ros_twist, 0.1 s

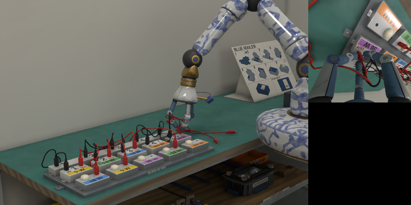R 411 306 72, 0 25 -97, -2 97 25, 18, tips 0 -14 144, 17 9 146, -17 7 145. Base. Camera -797 1572 599, 71 -66 -24, -69 -73 -2

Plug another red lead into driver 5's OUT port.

twist: {linear: {x: 0.001, y: 0.013, z: 0.037}, angular: {x: -0.84, y: 0.03, z: -0.07}}
gripper: {position: 0.025}
thumb: {thumb_x: 0.000, thumb_y: 0.013, thumb_z: -0.004}
index: {index_x: 0.000, index_y: 0.000, index_z: 0.000}
middle: {middle_x: 0.000, middle_y: 0.000, middle_z: 0.000}
cmd_vel: {linear: {x: 0.000, y: 0.000}, angular: {z: 0.00}}
